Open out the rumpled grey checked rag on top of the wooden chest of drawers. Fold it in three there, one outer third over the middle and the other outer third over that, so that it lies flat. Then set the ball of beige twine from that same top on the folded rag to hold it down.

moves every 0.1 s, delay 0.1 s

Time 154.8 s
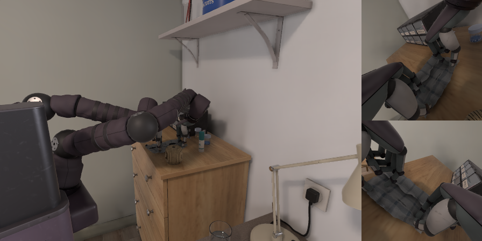C515 R505594497494600496443500582000t515533641i515547642m507537566r491537557l477535552e472543405 L478591481510599505503505400009t515476639i515439641m507465580r491468570l478468562e383530420

hold
hold
hold
L498503501500500498500
L497506502499500496500
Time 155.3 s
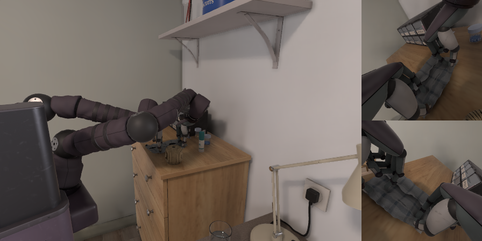C515 R505594497495600496443500582000t515533641i515547642m507537566r491537557l477535552e472543405 L479592481510599506503506400009t515476639i515439641m507465580r491468570l478468562e383530420

L497508502499500495500
L497507501
L498505500499501497500
L498504501499501497500
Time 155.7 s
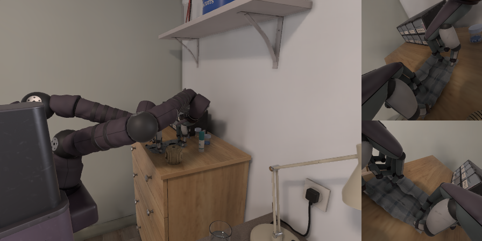C515 R505594497495600496443500582000t515533641i515547642m507537566r491537557l477535552e472543405 L479594482514599506503505400009t515476639i515439641m507465580r491468570l478468562e381529421

hold
Lt500499500
L498501500i500501499
hold
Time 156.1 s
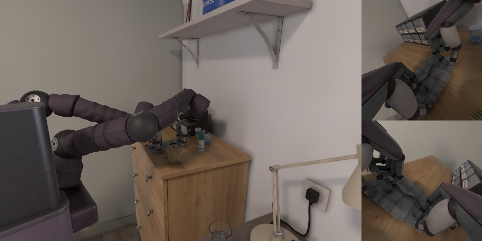C515 R505594497495600496443500582000t515533641i515547642m507537566r491537557l477535552e472543405 L479595482517599505503504400009t515476639i515439641m507465580r491468570l478468562e380528422

Li500501500
Lt500499500i500501500
Lt500493499i500507498m500500498r500500498l500500499
L498502500499500500500t501487497i501512495m500500496r500500496l500500497
Li501511496
Lt499507501i499494502m500500502r500500502l500500501
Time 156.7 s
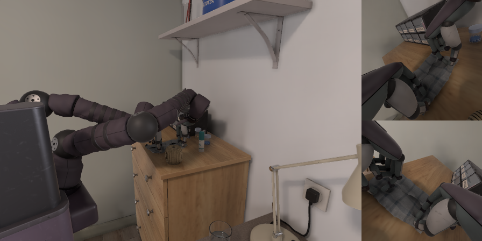C515 R505594497495600496443500582000t515533641i515547642m507537566r491537557l477535552e472543405 L478595482517599504503504400000t516470638i516446638m507465578r491468568l478468561e380528422

L499500500499500500500t499513503m500500503l500500503
Lt499515503
Lt499511502m500500501
hold
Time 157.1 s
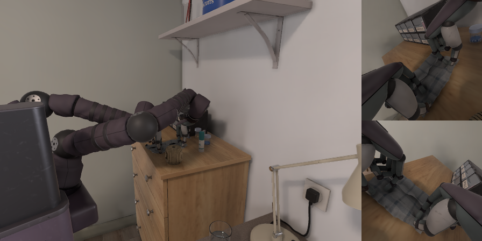C515 R505594497495600496443500582000t515533641i515547642m507537566r491537557l477535552e472543405 L478595482517599503503503400007t515475639i515441640m507465579r491468570l478468563e380529422

L498499500t499506501
hold
hold
Lt499501500
hold
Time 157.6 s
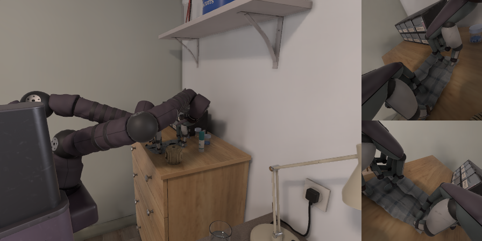C515 R505594497495600496443500582000t515533641i515547642m507537566r491537557l477535552e472543405 L478595482516599503503502400012t515480640i515440640m507465580r491468570l478468563e380529422

Lt499499500
L499501500t499498500
L499503500t499497500
hold
Lt500497500
Lt500497500
Lt500496500
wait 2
Lt500497499
hold
Lt500493499i500504500
Lt500496500
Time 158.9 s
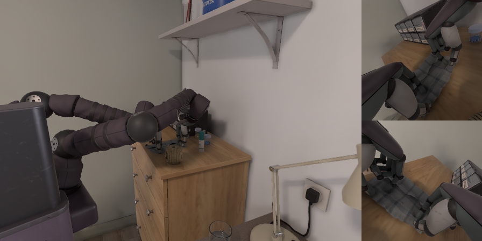C515 R505594497495600496443500582000t515533641i515547642m507537566r491537557l477535552e472543405 L479595482517599503503502400007t515475640i515440640m507465580r491468570l478468563e380529422

L498502501i500505500
Lt500498500i500505500
Lt500497500i500505500
Li500505500
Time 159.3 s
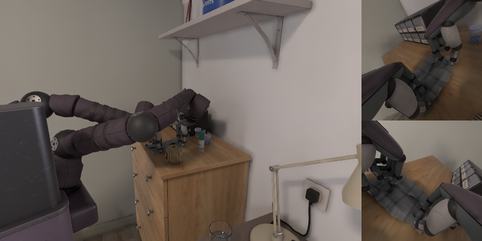C515 R505594497495600496443500582000t515533641i515547642m507537566r491537557l477535552e472543405 L479595482517599503503502400000t515471639i515445641m507465580r491468570l478468563e380529422

Lt499497501i500505500
Li500505500
Lt499497500i500505500
Lt499495500i500505500
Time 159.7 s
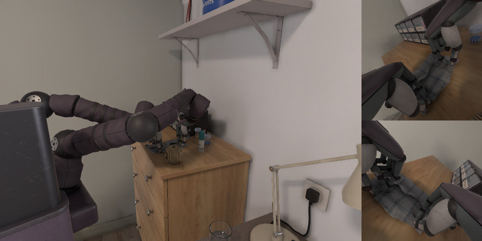C515 R505594497495600496443500582000t515533641i515547642m507537566r491537557l477535552e472543405 L479595482517599503503503400000t516468640i515451641m507465580r491468570l478468563e380529422

Li501506500
Lt500495500
Lt500494498i501508497m500500499r500500499l500500499
L498503500t500487496i502514493m500500496r500500496l500500497
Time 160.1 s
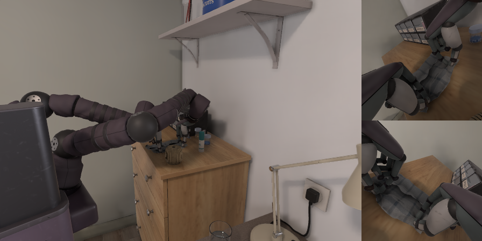C515 R505594497495600496443500582000t515533641i515547642m507537566r491537557l477535552e472543405 L479595482517599503503503400000t515465640i515455642m507465580r491468570l478468563e380529422

Lt501482494i504519490
Lm500500496r500500496l500500497
L497503501m500500496r500499496l500499497
L497503502m500500496l500499497
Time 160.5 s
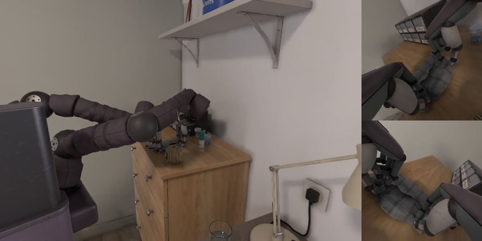C515 R505594497495600496443500582000t515533641i515547642m507537566r491537557l477535552e472543405 L479595482517599503503503400000t516465640i515456642m507465575r491468565l478468559e380529422

Lm500500496r500499497l500499497
L497503502m500500496r500499497l500499497
L497503502m500500496r500499497l500499497
L497503502m500500496r500499497l500499497
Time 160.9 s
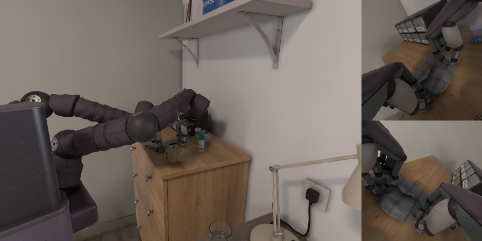C515 R505594497495600496443500582000t515533641i515547642m507537566r491537557l477535552e472543405 L478595483517599503503503400000t516465640i515456641m507465571r491466562l478467556e380529423

R498499501500500499500 L497502502m500499497r500499497
R497498502500500496500 L497499503499500499500m500499497r500498498l499499498
R495497504501500492500 L496496503498500498500m500499498l499499499
R495495504500500492500 L496492504497500497500m500499498l499498499
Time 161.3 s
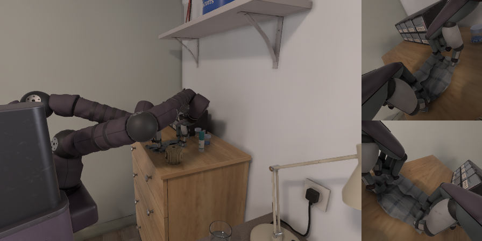C515 R504594498495600496443501582000t515533641i515547642m507537566r491537557l477535552e472542405 L478595483517599503503502400000t516465640i515456641m507463567r491465558l478466553e379529423

R495493504 L496490504496500497500
L497491503
Lt501482494
hold
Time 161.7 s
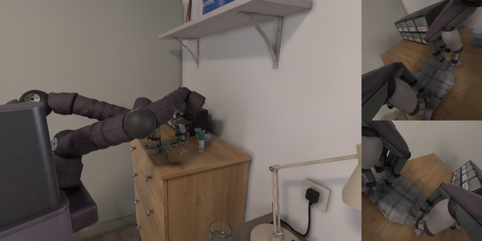C515 R504592499502600496443505582000t515533641i515547642m507537566r491537557l477535552e470539404 L477593484519598499503498400000t516465640i515456642m507462565r491464558l477464552e378528424

hold
Lt500497499i501500498m499500501r500500501l501501501
Lm499502506r500502505l501503504
Lt500493498i501504497m500502508r500503507l501503506
Lt501485495i502514493m500501503r500501502l500501502
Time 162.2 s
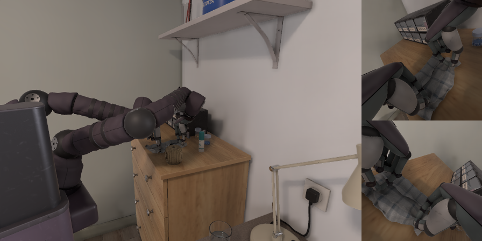C515 R504592499502600496443505582000t515533641i515547642m507537566r491537557l477535552e470539404 L478592484520598499503498400000t515465640i515453641m507463567r491464559l477465553e378528424

Lt500494498i501507497m500499496r500499497l500499498e500504503
Lt500496499i501505498m500499497r500499497l500499498e498507508
Lt500497499m499500500r500500499e495511513
L498500500i501504498m500501503r500501502l500500502e494515517
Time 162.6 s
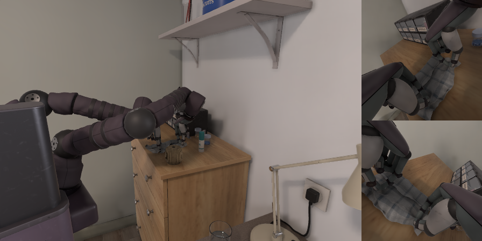C515 R504592499502600496443505582000t515533641i515547642m507537566r491537557l477535552e470539404 L478592484520598499503498400000t515464639i515453641m507463568r491465560l478466554e377528425

Ll500501502e494517517
R499498499501500500500 L498496497t500500499i500501499m500500502r500501503l500501502
R499498499503500501500 L499491493501500500500t500508500i500492500m500501504r500501505l500502504
R499498498504500502500 L499490488503500502500t500516500i500484500m500503505r500501507l500501506
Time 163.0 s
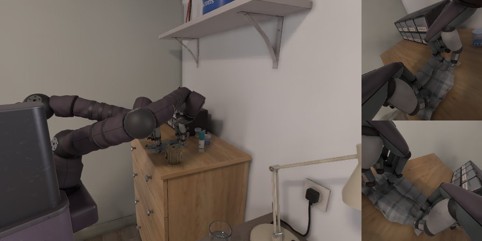C515 R504592499502600496443505582000t515533641i515547642m507537566r491537557l477535552e470539404 L477592484519598499503498400000t515464639i516453641m507464571r491466562l478467556e375532430

R499499498505500502500 L500492484505500503500t500516500i500483500m500502505r500501506l500501505e504497494
R499499499504500502500 L500499483506500504500m500501504
R499500499503500502500 L501506486505499503500t500504500m500498504
R499499500502500501500 L500510489
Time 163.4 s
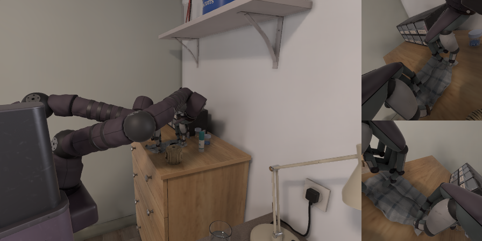C515 R504592499500600501443500582000t515533641i515547642m507537566r491537557l477535552e470542402 L478590480517598503503502400015t515481639i516435641m507467577r491467570l478468562e375531429

L500511494502500501500
R499499500 L499511497t500499500
L498510499i500501500
L498507500500500500500
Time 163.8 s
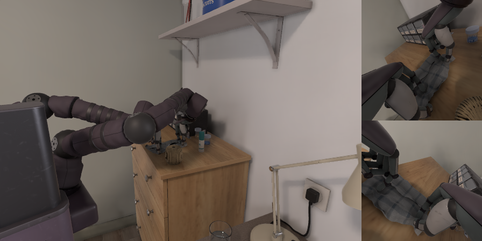C515 R504592499499600502443498582000t515533641i515547642m507537566r491537557l477535552e470543402 L478593478515599506503505400017t515482639i515434641m507465580r491467570l478468562e376531428

hold
hold
L499502500499500500500
hold
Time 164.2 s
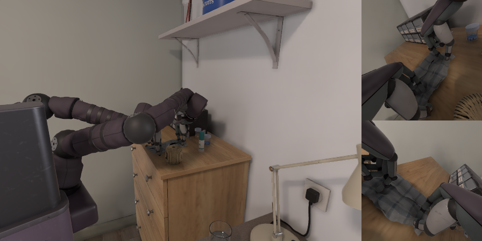C515 R504592499499600502443498582000t515533641i515547642m507537566r491537557l477535552e470543401 L478595478515599506503506400016t515481639i516435641m507465580r491467570l478468562e376531428

L499503500499500500500
hold
L498502500
hold
Lt500500501
hold
